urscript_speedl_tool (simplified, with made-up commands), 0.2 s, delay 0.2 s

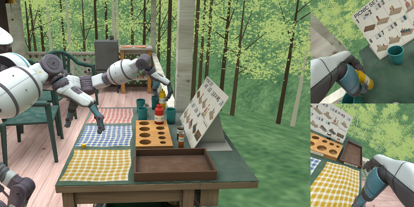R -271 435 1043, 0 100 0, 97 0 -26, 119, tips 21 -14 152, 30 130 154, 6 130 155. L 50 530 1733, 0 100 1, -100 0 -6, 34, tips 21 -30 153, 30 -84 155, 5 -84 155. Base. Camera 633, 0 31 95, 100 -1 0

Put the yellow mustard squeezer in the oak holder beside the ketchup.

right: speedl(in_tool([0.000, 0.000, 0.000, 0.00, 0.00, 0.00]), a=5)
right: rq_move(0)
right: set_thumb([0.000, 0.000, 0.000])
right: set_index([0.000, 0.000, 0.000])
right: set_middle([0.000, 0.000, 0.000])
left: speedl(in_tool([0.041, 0.020, -0.159, 0.00, 0.00, 0.00]), a=5)
left: rq_move(213)
left: set_thumb([0.001, -0.008, 0.000])
left: set_index([0.000, 0.000, 0.000])
left: set_middle([0.000, 0.000, 0.000])
set_base([0.000, 0.000, 0.00])
